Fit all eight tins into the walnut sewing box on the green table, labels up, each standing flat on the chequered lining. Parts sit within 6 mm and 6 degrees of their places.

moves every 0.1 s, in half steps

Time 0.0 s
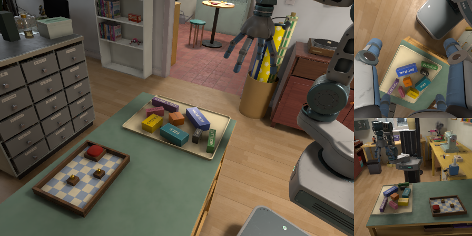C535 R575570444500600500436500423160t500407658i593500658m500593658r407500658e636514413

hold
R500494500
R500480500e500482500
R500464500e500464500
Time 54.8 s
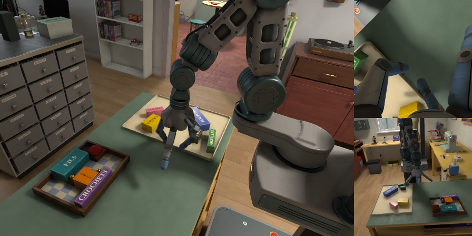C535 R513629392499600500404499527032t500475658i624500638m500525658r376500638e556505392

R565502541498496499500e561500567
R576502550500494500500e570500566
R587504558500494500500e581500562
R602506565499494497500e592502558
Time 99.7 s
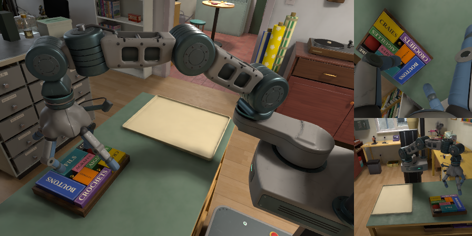C535 R445608351500600500464500407074t500454658i624500638m500546658r376500638e513540373

hold
hold
hold
hold
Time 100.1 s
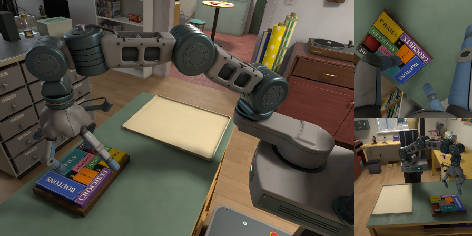C535 R445608351500600500464500407074t500454658i624500638m500546658r376500638e513540373

done
